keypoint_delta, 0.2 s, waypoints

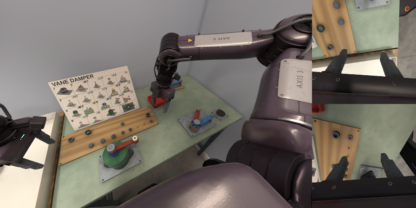R 18 396 359, -12 99 -13, 70 -1 -72, 70. L -374 364 121, 0 100 0, 20 0 -98, 70. Base. Camera 572, 0 72 69, 100 0 0

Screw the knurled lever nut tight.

done
